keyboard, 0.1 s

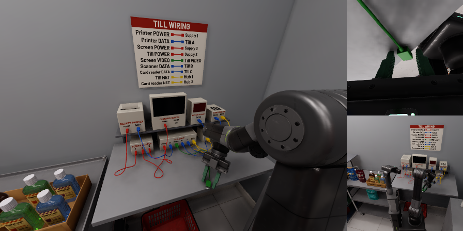R 160 489 356, -32 87 -38, 77 0 -64, 39. Base. Head 60 24. Camera 1426, 0 41 91, 100 0 0

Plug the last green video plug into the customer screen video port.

> x39
